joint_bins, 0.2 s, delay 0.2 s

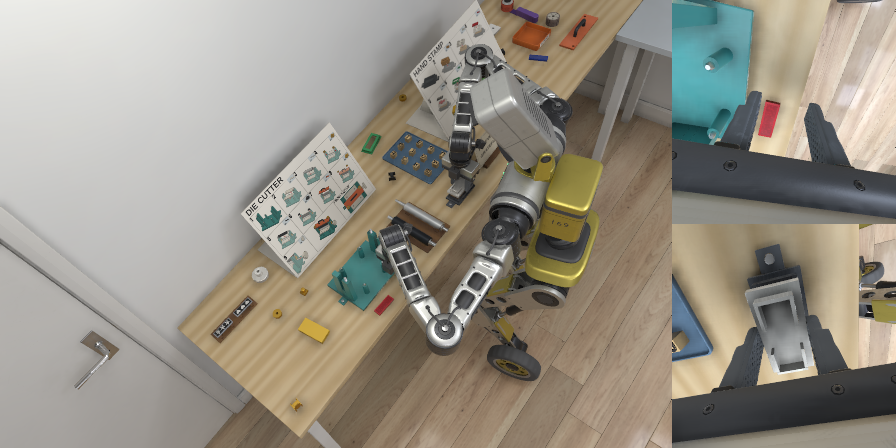R joints 98 29 -103 133 -91 78 26, 271 -71 51, 0 0 -100, -98 22 0, 43. L joints 80 86 -74 131 -87 95 -59, 308 331 102, 0 0 -100, -97 24 0, 44. Torso joints 332. Base. Camera -120 963 1576, 39 -40 -83, -87 -45 -18

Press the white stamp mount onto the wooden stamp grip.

127 128 127 128 126 127 128 75 128 128 128 128 128 128 128 102 128 128 128 128
